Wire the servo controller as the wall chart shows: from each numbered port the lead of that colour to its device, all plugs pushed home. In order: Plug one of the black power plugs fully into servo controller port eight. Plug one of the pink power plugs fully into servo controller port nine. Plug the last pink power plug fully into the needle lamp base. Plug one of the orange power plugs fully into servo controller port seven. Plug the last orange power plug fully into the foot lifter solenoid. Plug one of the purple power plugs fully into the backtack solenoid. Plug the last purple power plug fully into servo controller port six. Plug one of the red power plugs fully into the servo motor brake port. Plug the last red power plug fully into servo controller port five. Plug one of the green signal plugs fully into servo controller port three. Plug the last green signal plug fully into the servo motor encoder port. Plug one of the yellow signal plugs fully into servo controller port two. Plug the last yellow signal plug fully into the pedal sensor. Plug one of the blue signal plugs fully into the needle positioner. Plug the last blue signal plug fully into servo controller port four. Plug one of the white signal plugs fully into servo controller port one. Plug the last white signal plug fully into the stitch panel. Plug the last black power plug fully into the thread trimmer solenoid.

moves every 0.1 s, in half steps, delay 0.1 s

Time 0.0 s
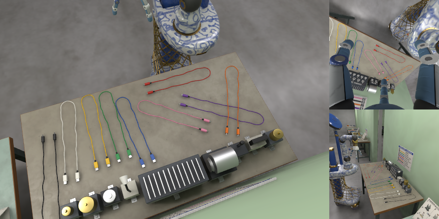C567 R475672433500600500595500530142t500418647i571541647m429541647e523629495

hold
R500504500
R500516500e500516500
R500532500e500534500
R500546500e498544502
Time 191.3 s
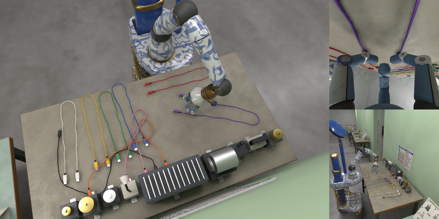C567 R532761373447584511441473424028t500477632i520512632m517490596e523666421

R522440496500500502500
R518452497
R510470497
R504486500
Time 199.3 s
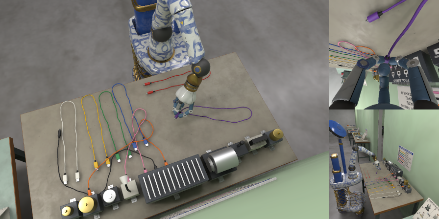C567 R520746350470584455549473417013t500494645i509515642m517490596e508654443

R487496461500464500500
R487496461500464500500
R485494461500464500500
R485496459500462500500
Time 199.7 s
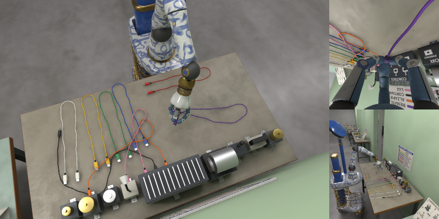C567 R518745342482584449569474432013t500494645i509515642m517490596e506655442

R487496459500462500500
R487496459500464500500
R487498457500464500500
R487498457500464500500
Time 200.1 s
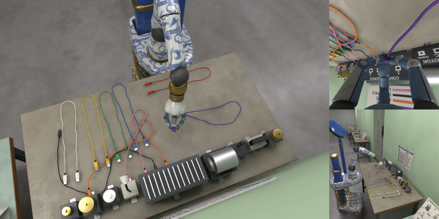C567 R515745333496585447584474453013t500494645i509515642m517490596e503656438

R487500455500462500500
R488500453500462500500e451520458
R490500451500462498500
R492502448498464498500
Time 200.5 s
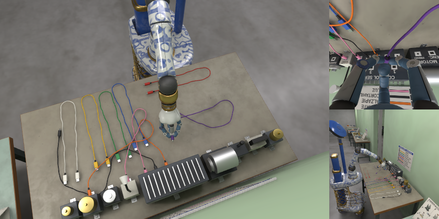C567 R513744323511585448594474477013t500494645i509515642m517490596e495659430

R497502458498476500500
R500502472498488500500
R501502488
hold
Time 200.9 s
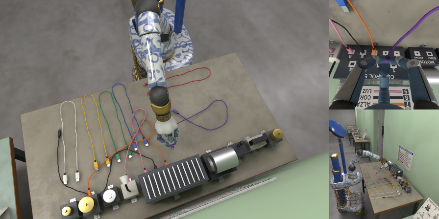C567 R513745315520585451596474494013t500494645i509515642m517490596e488664421

hold
R500500500
hold
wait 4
R505520492498498498500
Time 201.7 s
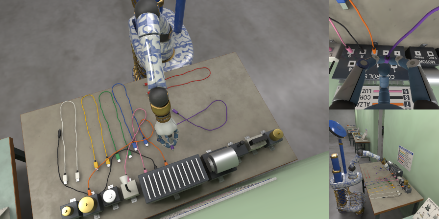C567 R513745314521584450596473495013t500494645i509515642m517490596e487664421

R511540483496496496500
R512554479494496494500
R512558477494498494500
R512550473
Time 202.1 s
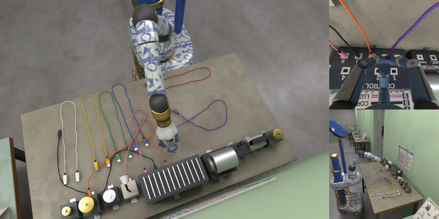C567 R515754310524582448596471498013t500494645i509515642m517490596e486667417

R512536473496500498500
R510520475
R506510479
R505502484
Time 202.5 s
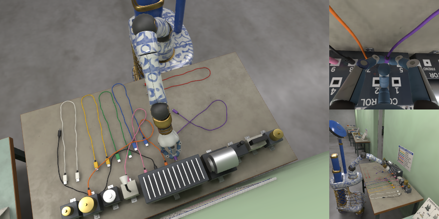C567 R517761305525581447595469499013t500494645i509515642m517490596e485673410

R503498492
R502498496
hold
hold
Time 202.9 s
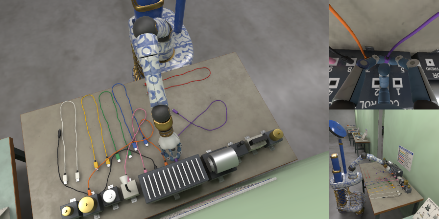C567 R518761303525581446595469499013t500494645i509515642m517490596e486674408

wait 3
R500500498
R502500496
R504500494
R504500494
R504498494
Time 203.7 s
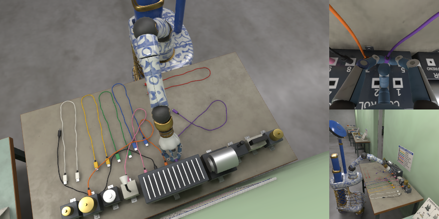C567 R518761302525581446595469499013t500494645i509515642m517490596e486674407

R507498489
R511498485
hold
hold
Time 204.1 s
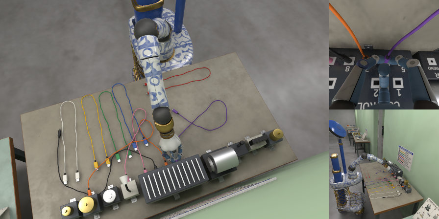C567 R519761301525581447595470499013t500494645i510514642m517490596e487675406

hold
Rt500481504i515507500
Rt500481501i517503500
Rt500481501i519503501
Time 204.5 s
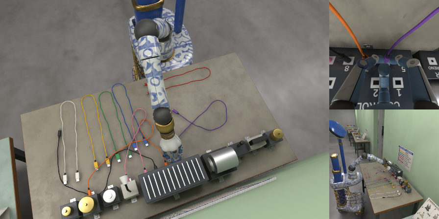C567 R519760300525581446595470499015t500491646i512513642m517490596e487675406

Rt500496498i511502503
R498500498t500503496i501501503
Rt500505496i496500502
hold
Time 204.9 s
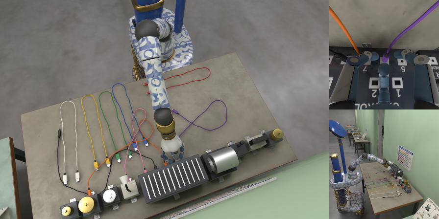C567 R520761300525581446595469499035t500478645i529517645m517490596e487676406

Rt500502498i497499500
hold
Ri499499500
Ri500498501
hold
R500500502
R499500510504504502500
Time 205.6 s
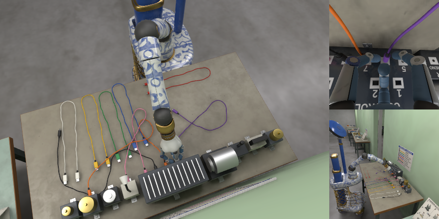C567 R520761299525581446595469499029t500482641i525515646m517490596e487676405

R495500518506510504500
R496500522506512504500
R498502520506510504500
hold
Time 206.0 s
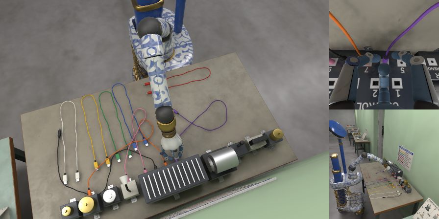C567 R519761303521583448595471492028t500482641i525514646m517490596e490673407

R498500504
hold
hold
Rt500511495i492495501
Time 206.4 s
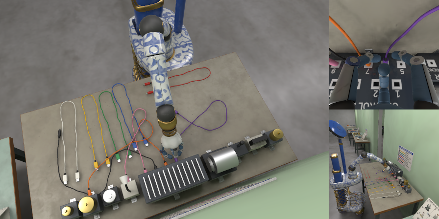C567 R519761304519584449596472490028t500482641i525514646m517490596e492673408

Rt500514499i483490497
Rt500511501i482490496
Rt500504503i481489493
Rt500504501i482489492
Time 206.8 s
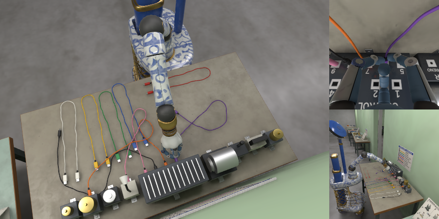C567 R519761304519584449596472490012t500494640i513508646m517490596e492673408

Rt500509495i482487489
Rt500513490i480486486
Rt500513491
Rt500513491
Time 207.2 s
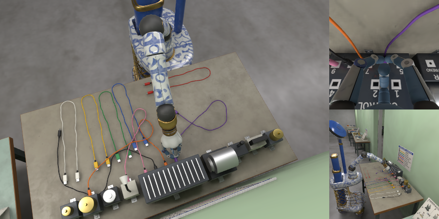C567 R519761305519584449596472490009t500493643i508506646m517490596e492672408

Rt500514490
hold
hold
R500496496
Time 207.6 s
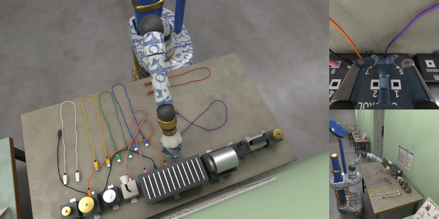C567 R519761305519584449596472490009t500493642i508506646m517490596e492672408

R500492496
R499494492
R501496490
R505496486
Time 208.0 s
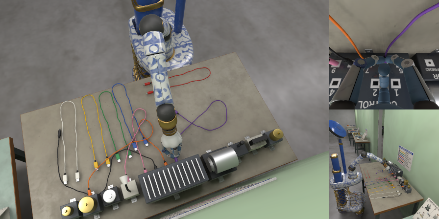C567 R519761305519584450596473490009t500494642i508507646m517490596e492672409

R507496483
R509498481
R507502489t500497504
R504500494
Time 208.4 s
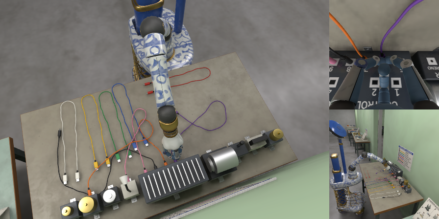C567 R520760303519584449596472490004t500497640i505506645m517490596e493673407

R502500496t500498503
hold
hold
Rt500501500
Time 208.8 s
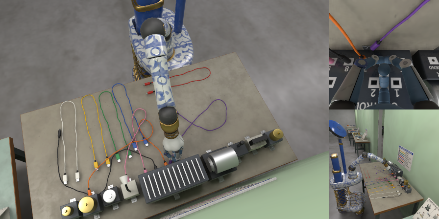C567 R521760302519584449596472490006t500494643i505503645m517490596e493674406

hold
hold
Rt500484501i514508501
Ri513507501
Rt500489499i515509501
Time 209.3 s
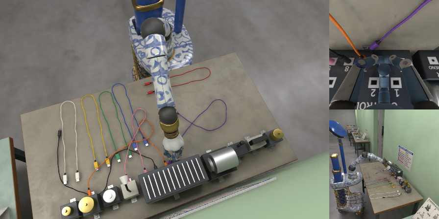C567 R521760302519584449596472490006t500493643i505503645m517490596e493674407

Ri517510502
hold
hold
hold
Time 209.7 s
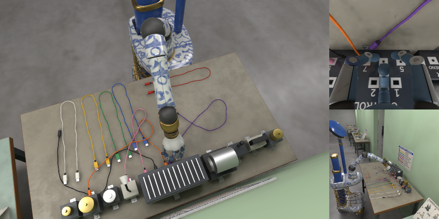C567 R521760302519584449596472490031t500480642i526515646m517490596e493674407

hold
hold
R498492502
R497482508
R494468521
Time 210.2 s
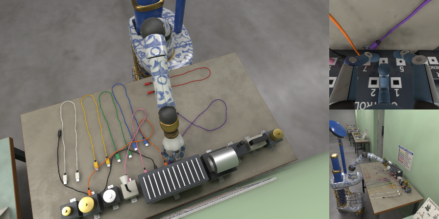C567 R521760302519584449596472490033t500480642i529516646m517490596e493674407

R488456533
R484450547
R478454558
R480464558
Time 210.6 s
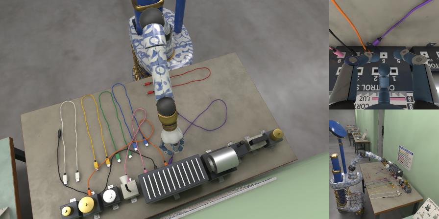C567 R518751308519584448596472490033t500480642i529516646m517490596e492667415

R482476552
R487488537
R492496521
R497498508
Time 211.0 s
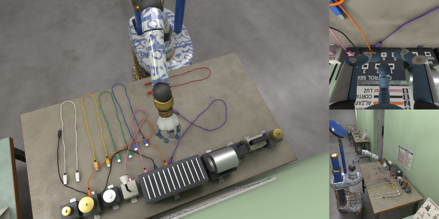C567 R514746319519583448596472490033t500480642i529516646m517490596e491661426

R498500502
hold
hold
B501499500
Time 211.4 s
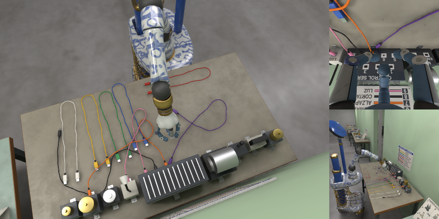C567 R514746320519584449596472490033t500480642i529516646m517490596e490661427

B502495500
B503493500
hold
hold
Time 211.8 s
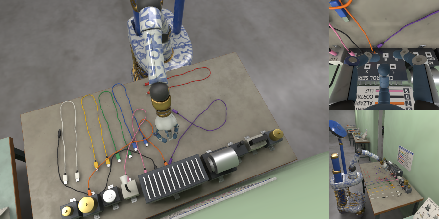C567 R512746319519584449596472490033t500480642i529516646m517490596e489661425

hold
hold
R500500500
hold
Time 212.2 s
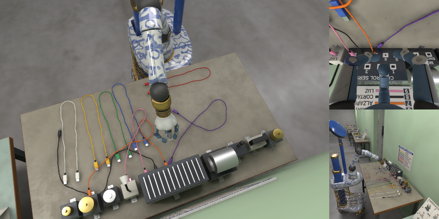C567 R512746319519584449596472490033t500480642i529516646m517490596e489661425

hold
R502500504
R511496519
R527494538
R550496556
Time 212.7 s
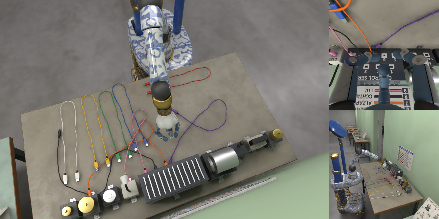C567 R514745322519584449596472490033t500480642i529516646m517490596e490660427

R571502567
R581506568
R583510568
R583512566
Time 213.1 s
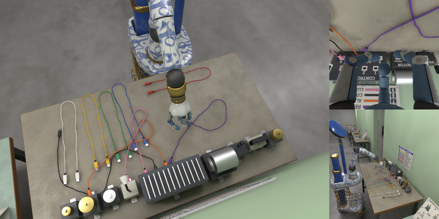C567 R529746336519584448596472490033t500480642i529516646m517490596e497656436

R585512562
R587514562
R587516562500500500500
R587518562
